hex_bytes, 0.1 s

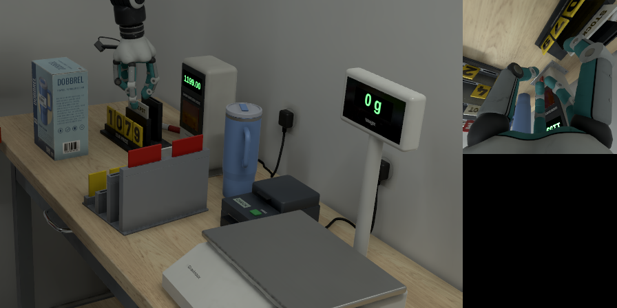R -194 611 1859, 12 99 4, 96 -13 26, 17, tips 0 -16 146, 67 -22 147, 10 14 147, -10 13 146, -67 -22 147. Camera 791, 2 38 93, 100 -6 0

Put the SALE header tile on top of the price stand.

6DF8417B97F07D092AE4C800800800800800800800800800800800800800800800
